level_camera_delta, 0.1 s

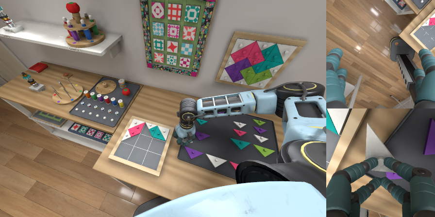R 102 606 272, 4 99 -10, 95 -1 30, 7, tips 18 -11 130, 19 12 131, -19 6 130, -19 -5 130. L -515 132 175, 0 100 0, 93 0 36, 112, tips 19 66 131, 19 -66 131, -19 -66 131, -19 66 131. Base. Head -21 52. Camera 685, 0 79 61, 100 0 0

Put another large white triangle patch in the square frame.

R425499487500512501493t500508496i500487494m500489495r500511495 L500500500500500500500 B500500500
